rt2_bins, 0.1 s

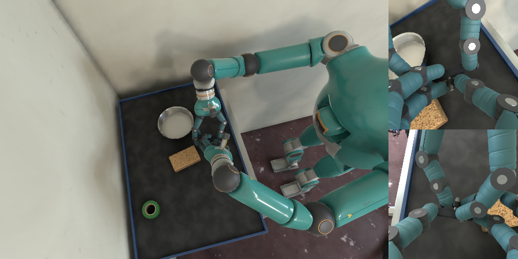R 598 -38 120, 4 62 -78, 99 7 11, 55, tips 0 -27 148, 12 60 146, -12 31 148. L 599 -19 114, -5 -74 -67, -86 37 -35, 9, tips 0 10 145, 12 -18 146, -12 -14 147. Camera 675 286 888, -2 -43 -90, -97 23 -8

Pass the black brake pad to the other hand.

0 128 128 128 128 128 128 174 128 128 128 128 128 128 128 128 128 128 128 128 128 128 128 225 128 128 128 128 128 128 128 128 128
